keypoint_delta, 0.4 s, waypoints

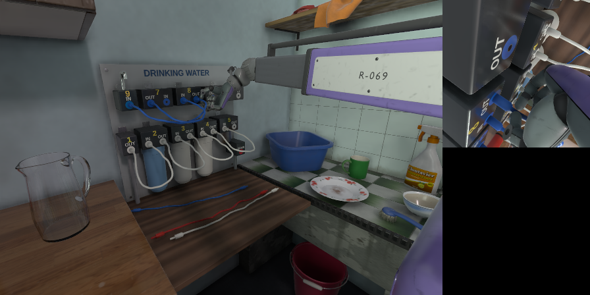R -89 68 810, -97 0 -26, -6 97 22, 0, tips 18 38 104, 19 57 103, 7 33 76, -8 29 70, -17 30 62. Base. Camera 462, -1 31 95, 100 3 0

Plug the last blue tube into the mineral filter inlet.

R500500499501491499500509503t499490501i498511502m499502508r499502507l500502508
